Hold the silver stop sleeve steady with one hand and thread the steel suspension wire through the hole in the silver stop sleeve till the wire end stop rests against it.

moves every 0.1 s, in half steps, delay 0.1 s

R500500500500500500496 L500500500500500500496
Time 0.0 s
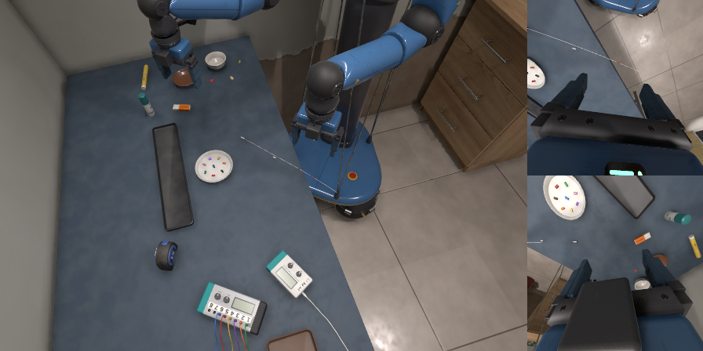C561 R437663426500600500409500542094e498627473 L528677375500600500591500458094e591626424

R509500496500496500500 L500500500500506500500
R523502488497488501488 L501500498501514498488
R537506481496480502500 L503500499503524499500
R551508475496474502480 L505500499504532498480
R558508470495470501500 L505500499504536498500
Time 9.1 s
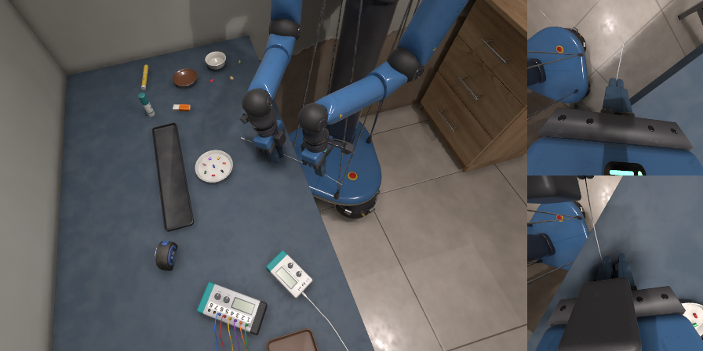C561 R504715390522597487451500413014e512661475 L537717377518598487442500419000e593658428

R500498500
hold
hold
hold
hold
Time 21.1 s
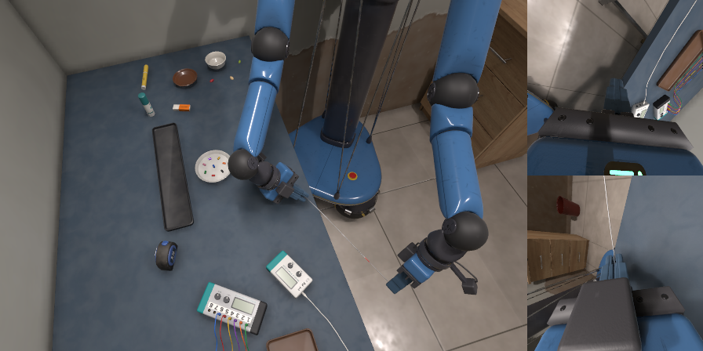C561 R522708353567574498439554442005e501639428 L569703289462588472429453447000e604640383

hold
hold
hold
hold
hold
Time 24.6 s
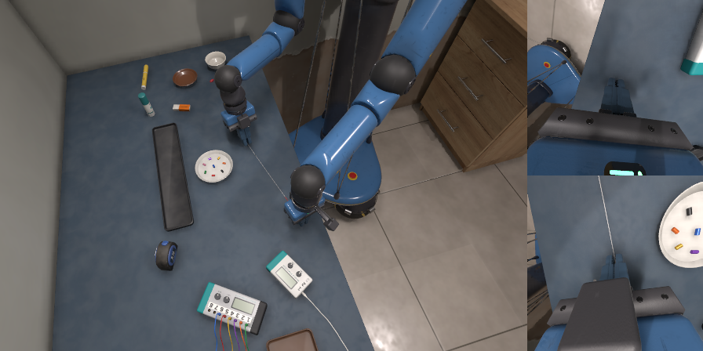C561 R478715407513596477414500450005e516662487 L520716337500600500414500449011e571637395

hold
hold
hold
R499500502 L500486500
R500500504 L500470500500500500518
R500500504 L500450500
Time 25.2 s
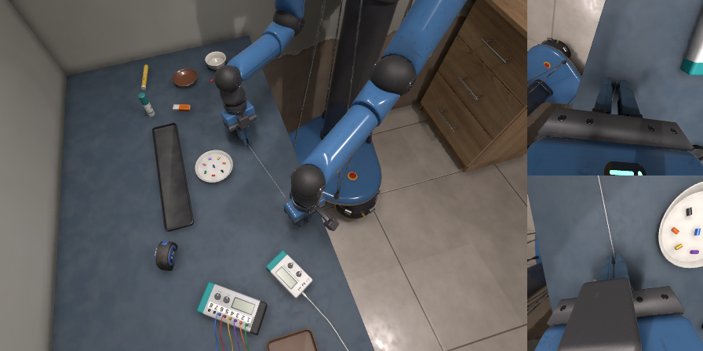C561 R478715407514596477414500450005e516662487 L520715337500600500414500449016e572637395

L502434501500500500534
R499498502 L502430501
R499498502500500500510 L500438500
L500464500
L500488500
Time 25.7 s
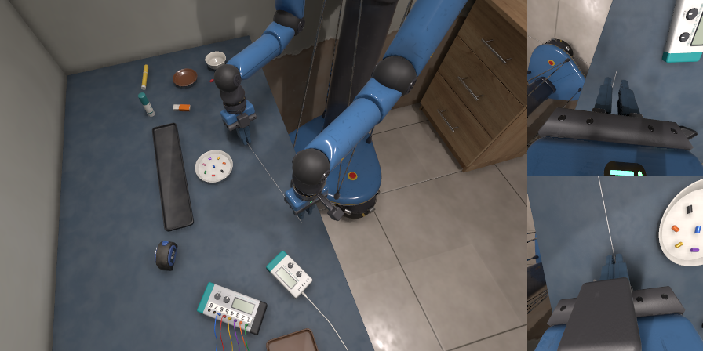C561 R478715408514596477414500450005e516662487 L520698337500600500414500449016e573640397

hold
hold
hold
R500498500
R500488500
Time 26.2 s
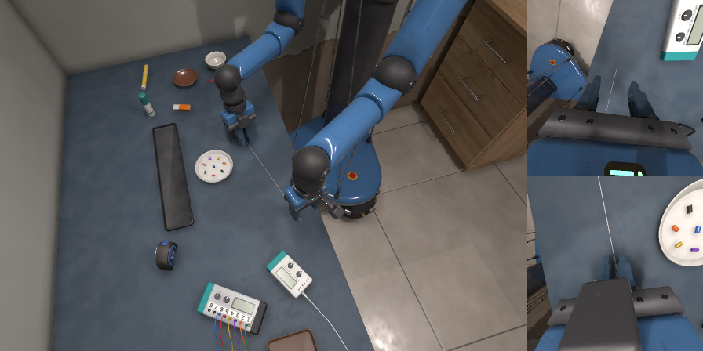C561 R478715408514596477414500450015e516662487 L520697337500600500414500449050e573639396

R500472500500500500519
R500450500
R500434500500500500535
R500430500
R502438501
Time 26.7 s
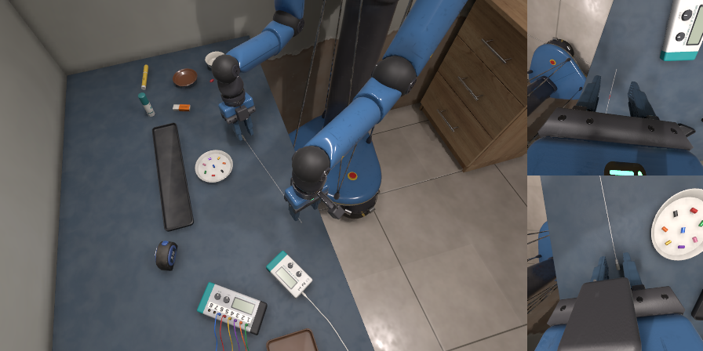C561 R478705408513596477414500450037e515662486 L520697337500600500414500449050e573639396

R502462501
hold
hold
hold
hold
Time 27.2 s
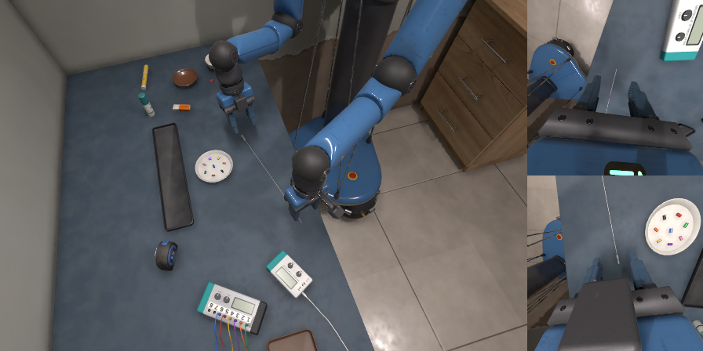C561 R478696408514596477414500450050e514662485 L520697337500600500414500449050e573639396

hold
hold
hold
hold
hold
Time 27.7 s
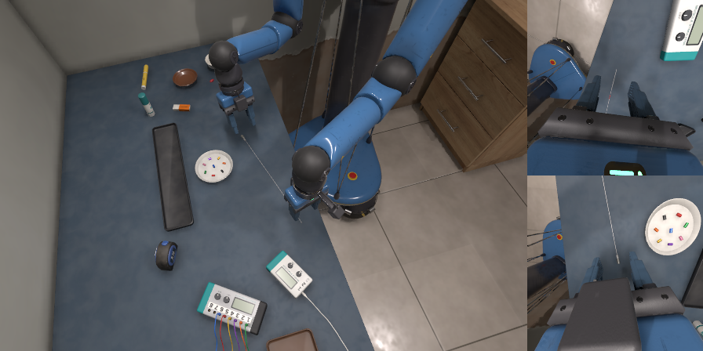C561 R478696408514596477414500450050e514662485 L520697337500600500414500449050e573639396

hold
hold
hold
hold
hold
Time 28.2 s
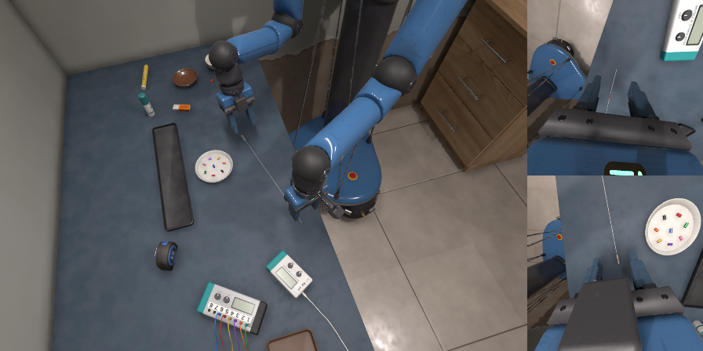C561 R478696408514596477414500450050e514662485 L520697337500600500414500449050e573639396

done
